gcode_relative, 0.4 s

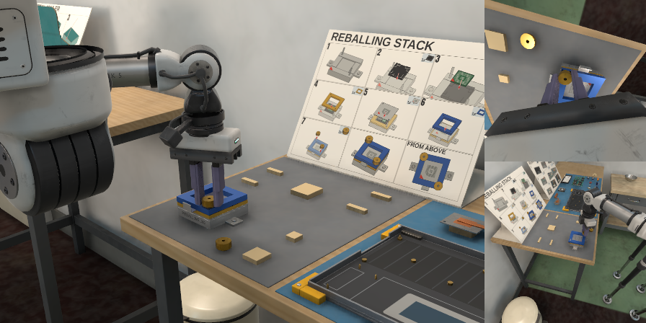R 503 270 54, 0 0 -100, -72 70 0, 24. Base. Camera 189 -650 471, 36 87 -34, 92 -40 -5

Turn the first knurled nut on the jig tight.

G91 G1 X0.0 Y0.0 Z0.0 A-0.3 B-0.3 C-44.1 S33.9
